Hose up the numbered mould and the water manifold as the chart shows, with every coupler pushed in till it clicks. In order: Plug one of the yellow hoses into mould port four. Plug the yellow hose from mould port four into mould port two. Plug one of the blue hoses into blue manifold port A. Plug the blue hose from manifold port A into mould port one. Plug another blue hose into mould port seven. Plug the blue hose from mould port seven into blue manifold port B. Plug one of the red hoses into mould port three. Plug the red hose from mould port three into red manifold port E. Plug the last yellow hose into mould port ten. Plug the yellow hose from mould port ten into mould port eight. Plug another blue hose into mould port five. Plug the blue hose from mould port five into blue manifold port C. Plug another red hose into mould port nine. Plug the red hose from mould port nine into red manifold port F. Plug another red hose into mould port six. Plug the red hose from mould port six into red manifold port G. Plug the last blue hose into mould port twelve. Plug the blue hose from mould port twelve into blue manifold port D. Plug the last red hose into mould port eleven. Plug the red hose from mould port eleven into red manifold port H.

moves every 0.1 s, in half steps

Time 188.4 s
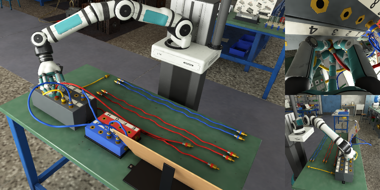C536 R411669479530580448531441426022t500478646i518494646m511514645r491514645l482498645e484586549

R510508502t500496502i508498501m506510502r493508503l490492502
Rt500498502i503499501m502504501r497503501l493492502
Rm500500501l496493501
Rm499499500l497493501
Rl498494501
Rl499495501
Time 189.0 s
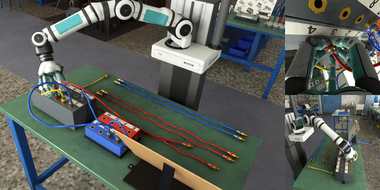C536 R412669479530580448530440426032t500475648i523493647m514519647r486519646l475492647e484586549

R506496503t500497499i502499500m502502500r498503500l497494501
R504468504t500494499i505498500m503504500r497504500l494494500
R498452521r497504500l494494500
R487452552t500498499i503499500m502504500l494495500
R495462583r498503501
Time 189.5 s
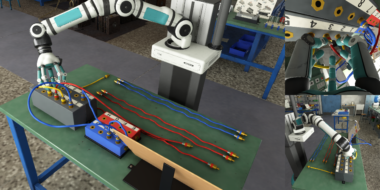C536 R410660485531580448530440426042t500470647i527491647m517523647r483523646l471490646e485583552

R523476604t500501500l497497501
R551484615m500499500
R571490613m500499500l502501500
R579494610l503504500
R583494611l504504500
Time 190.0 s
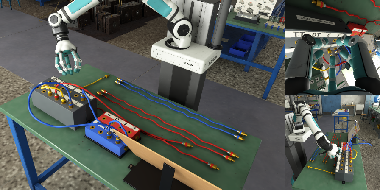C536 R425657515531579447529439426043t500471647i527491647m517523647r483524647l470489647e494560565

R592496600506504497500
R609504567513514490500
R621512519521528485500
R625518462529540478500
R624522424531548475500
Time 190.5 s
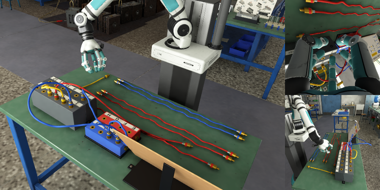C536 R455659520529584453501451413043t500471647i527491647m517523647r483524647l473491647e513543570

R621524410533552476500
R620522411531554478500
R621522413530554479500
R620524414530554479500
R617524414530554482500
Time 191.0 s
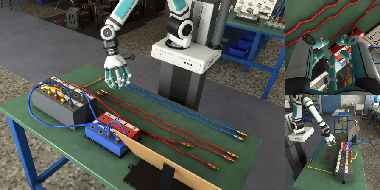C536 R487666496525591466449482416043t500471647i527491647m517523647r483524647l473491647e530536560

R611522417527554485500
R609520419524554488500
R604520424523552489500
R600520425523552489500
R597520425521550490500
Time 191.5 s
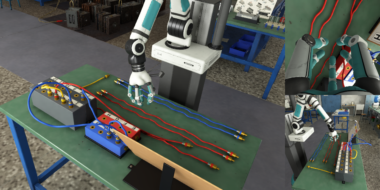C536 R515672474520595477414506449043t500471647i527491647m517523647r483524647l473491647e540536549

R599520426520550492500
R597518428518550493500
R594520431518550493500
R591520431520548495500
R593518429518548496500
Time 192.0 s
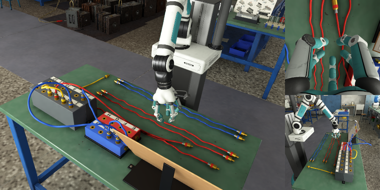C536 R541678454516598488401516494043t500471647i527491647m517523647r483524647l473491647e549541534

R596520429517552497500
R600526428518554499500
R584534438516546499500
R554544461510530499500
R524538485504516499500
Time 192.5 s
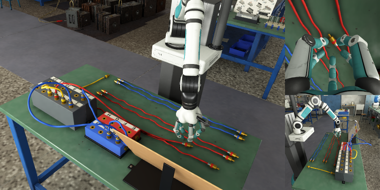C536 R562687439513599497407514533043t500471647i527491647m517523647r483524647l473491647e558553517

R507520499
hold
hold
hold
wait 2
R499496501
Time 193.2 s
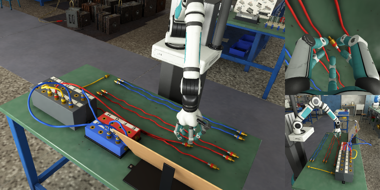C536 R562689438514599496407514534043t500471647i527491647m517523647r483524647l473491647e559555516

hold
hold
hold
R496516507500500503500
R493530510
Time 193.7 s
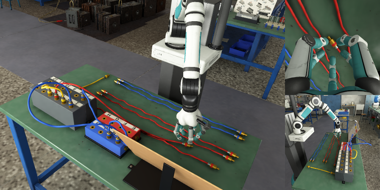C536 R562689438513599496407514534043t500471647i527491647m517523647r483524647l473491647e559555515

R494534508500498503500
R496528507
R499522504499500501500
R500516503
R500512503
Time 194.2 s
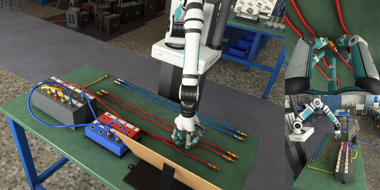C536 R561697439512599496407512534043t500471647i527491647m517523647r483524647l473491647e558558512

R501510501
R503508503
R503506503
R503506503
R503506503
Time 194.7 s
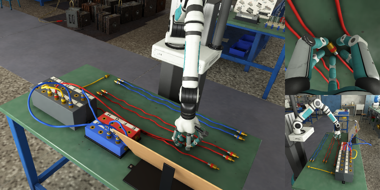C536 R562699439512599496407512534043t500471647i527491647m517523647r483524647l473491647e559560511

hold
R500502503
hold
Rt500501500
hold
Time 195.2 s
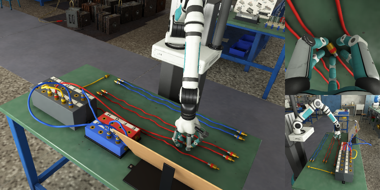C536 R562699439512599496407512534043t500471647i527491647m517523647r483524647l473491647e559560511

Rt500502500i498501500m499499500r502498500l503501500
R499502504t500505500i495502500m497496500r503495500l506502500
R499504504t500505500i495502500r503495500
Rt500505500i494502500m497496500r504495500l506502500
R500502503499500499500t500505500i494502500m497496500r504495500l506502500
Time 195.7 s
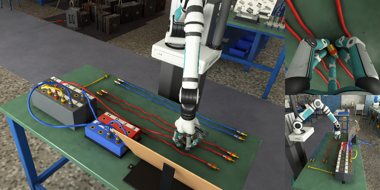C536 R562700439512599496407512534033t500476647i523493647m515520647r486519647l478492647e559560511

Rt500505500i494502500m497496500r504495500l506502500
R499502504500500497500t500505500i494502500m497496500r504495500l506503499
R499500504496500487500t500506499i494502499m499499499r501499499l507503499
R496500504490500476500t500501499i494502499l506502499
R493498507488500464500t500502499i497501499m498498499r502497499l502500499
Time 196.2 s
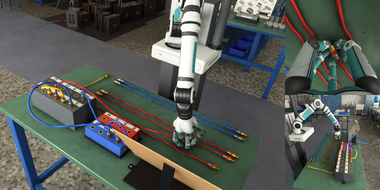C536 R562700439521597492408523533025t500480647i516495648m513517647r489515647l485496647e556560511

R491498506485500456500t500504498i495501497m497496498r504495498l503500497
R491498506482500453500m497497499
R493498504481500452500r503497498l504501498
R493498504481500452500i496500498
R491498503481502452500
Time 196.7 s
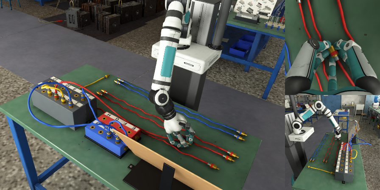C536 R561699440559578479426562526022t500480647i516496647m512515646r489514647l485496646e542565510

R490496504482502450500
R491494506482500450500
R494490506481500452500
R496490504484500455500
R497494503491500470500
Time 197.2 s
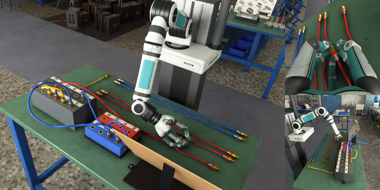C536 R560695440585543469460590514021t500480647i516496647m512514646r490514647l485496647e528579506

R500498503496500487500
hold
hold
hold
Rt500505498i494501497m497497498r504495497l505501497
Rt500508496i489503495m494494496r507492495l510502495
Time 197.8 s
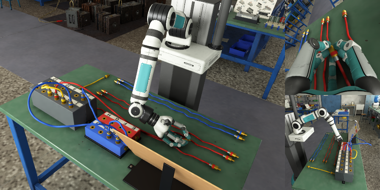C536 R559695440587538468464593513020t500481647i515496647m511514646r490513646l486496646e527581506

Rt500512494i484504491m491489492r510487491l515504491
hold
Rm491490493
hold
hold
R501504504504500513500t500510495i486503492m492492494r508490493l513503493
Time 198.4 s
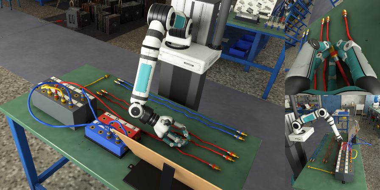C536 R559695440587538468465593513017t500481647i515497646m511512645r491512646l486497646e527581506

R503508503508500526500t500508496i489502494m494495496r506493495l510502495
R501512501514500534500t500506497i491501496m495497497r505494497l508501496
R500514503515500538500t500505497i493501496m496498498r504496497l507501497
R500512503512500536500t500505498i494501497m496499499r503496498l506500498
R500512503511500528500t500504498i494501498m497500499r503497498l505500498
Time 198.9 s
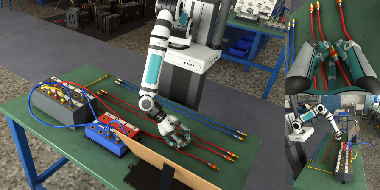C536 R560699440572565474439576521018t500481647i515496646m512511645r490512646l486497646e535571508

R500508503507500516500i495501498
Ri495501498m497501499r503499499l504501498
hold
hold
Rt500503498i497500498m498502500r502501499l502500498
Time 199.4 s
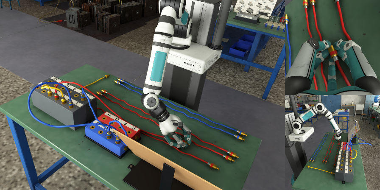C536 R560699440567571476433571523018t500480647i515496647m511511645r490510646l486496647e537569509

Rt500499499i503498499m501506501r498506500l496498499
Rt500493499i510496500m505511501r494511501l489496500
Rt500492500i512496501m506512502r493513502l488496501
Rt500492500i510497501m506514503r493514503l490497501
Rt500497500i505498500m506515503r493515503
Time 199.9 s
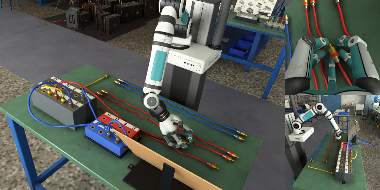C536 R560699439566571476433571524030t500471647i527492647m514515644r487515644l474492647e537568509

Rm506515503r493516503
Rm506516503r493517504
R500510506501500499500m506517504r493517504
Rm506517504r493518505
R500508506503500506500m505517504r493518505
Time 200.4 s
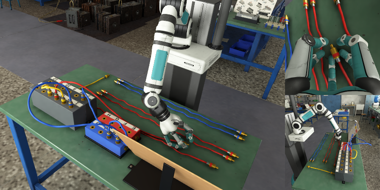C536 R560698439565572476432569524036t500471646i528491646m516519644r484519644l472491647e538568509

R503500506508500520500m505518505r493518505
R506490506514500534500m505518505r494519505
R508482503516500543500m504516504
R510478502516500545500m503511503
R508474500518500547500m501503501r499503501
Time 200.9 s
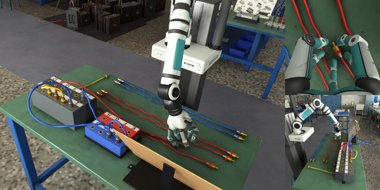C536 R560695440536592488413538531061t500471646i528491646m521537649r478537649l472491647e549559513

R508474500515500544500m497490499r503490499
R507476499514500540500m496487498r505487498
R504482499510500530500m497489497
Rm498494498r503494498
hold
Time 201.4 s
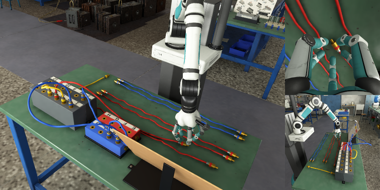C536 R561691439512599496407512534043t500471646i528491646m518524647r483525647l472491647e559555515

hold
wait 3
R503500503
hold
hold
hold
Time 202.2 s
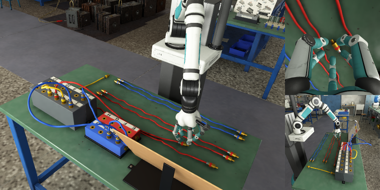C536 R561691439512599496407512534043t500471646i528491646m517524647r483524647l472491647e559555515

R484506507500504500500
R473514510500508500500
R476520510500508500500
R487522507
R497520506
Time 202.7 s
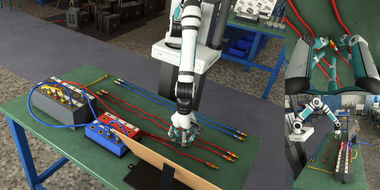C536 R557695440512599496408512538043t500471646i528491646m517524647r483524647l472491647e557557514

R500516503499500501500
R501512501
R501510501
R501508501
R503508503
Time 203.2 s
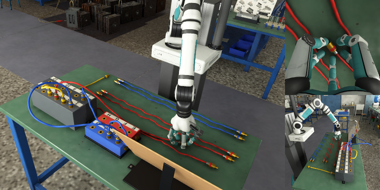C536 R557698440511599495408512538043t500471646i528491646m517524647r483524647l472491647e557559512

R503506503
R503506503
hold
hold
hold
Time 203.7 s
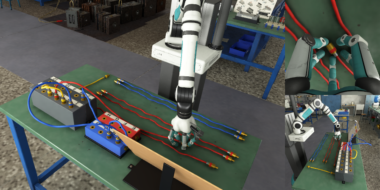C536 R558699440511599495408512538042t500471646i528491646m517524647r483524647l472491647e557559512

hold
R499502504i497501500m498497500r502497500l503501500
R500504503i496502500m497496500r503496500l505501500
R500504503499500499500i496502500m497496500r503496500
Ri495502500m497496500r503496500l505501500
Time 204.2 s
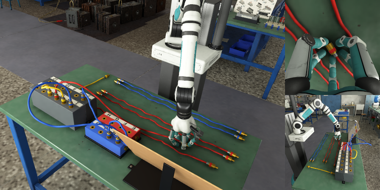C536 R558700440512599494408513538037t500471646i524492647m515520647r486520647l476492647e557559511

R497500503499500496500i495501500m497496500r503496500l505502500
R497500506497500491500i495501500m497496500r503496500l505502500
R496500507493500482500i495501500m497496500r503495500l505502500
R496498507489500472500i495502500m497495500r503495500l505502500
R494498506485500462500i495502500m499500500r500499500l505502500
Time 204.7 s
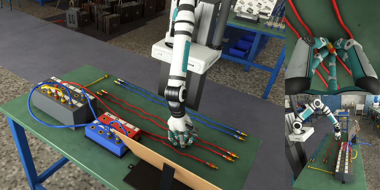C536 R557699440528595489412530537028t500470647i517494647m512514647r489514647l483495647e552559512

R493498504482500459500i495502500r500501500l506502500
R491498506481500457500i495502500l506502500
R491498506481500454500t500503499i496501497m497496498r504497498l504501497
R493500504481500454500t500502499i496501497r504496498
R493498504481500454500
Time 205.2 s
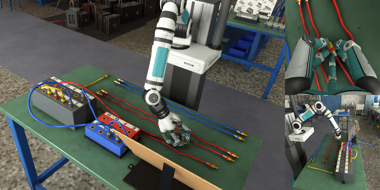C536 R556699441563573474432568528025t500473646i515495647m511513646r490513646l485496647e538565511

R494496506481500454500m497498499
R493494507481500454500i497501498
R493490504481500457500
R493488504482500459500
R496492504488500473500
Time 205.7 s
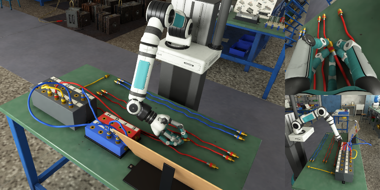C536 R555695441585539465464592515023t500473645i515495646m510512646r490512646l485495646e526579508

hold
hold
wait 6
Rt500501500i495501498m497498499r503497499l505501498
Rt500505499i491503495m494494496r506494496l510503495
Rt500509496i485505491m491490492r509489492l515505491
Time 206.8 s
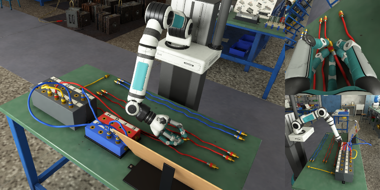C536 R555695441585538464465592514021t500474645i515495646m510511646r491511646l486495646e525580507

Rt500508497i485505491m490489492r509489492l516505491
R500498503i484506491
hold
Rt500502499
R500496503500500503500r509490493l516507491
